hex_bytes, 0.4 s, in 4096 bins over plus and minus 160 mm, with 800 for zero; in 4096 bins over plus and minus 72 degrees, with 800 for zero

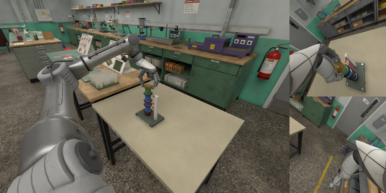R 598 203 20, 0 100 0, 75 0 66, 104, tips 9 -10 133, 25 112 135, 7 113 135, -11 113 131. L 19 331 648, -1 100 0, -98 -1 20, 40, tips 14 -22 133, 26 -78 135, 7 -78 135, -11 -44 65. Base. Head 49 32. Camera 1311, 0 53 85, 100 0 0

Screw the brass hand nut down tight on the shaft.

7F68028048008008000008008008008008008008008008008008008007FE7FC8057FB80233090080081C8048007E28018007D28018007FF82E800800800800800
